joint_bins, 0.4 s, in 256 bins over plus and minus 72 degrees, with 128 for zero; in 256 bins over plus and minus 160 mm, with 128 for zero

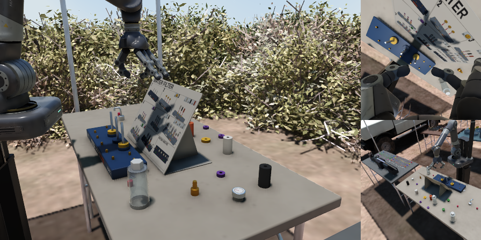R joints 10 4 33 114 -23 74 37, 456 162 331, 0 0 -100, 84 -54 0, 49, tips 0 -37 159, 30 125 157, 0 35 161, -30 125 157. Torso joints 853. Base. Camera 521 -991 518, 9 95 -31, 99 -10 -2

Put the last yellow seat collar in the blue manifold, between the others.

128 128 128 128 128 128 128 82 128 128 128 128 128 128 128 128 128 128 128 128 128 217 134 143
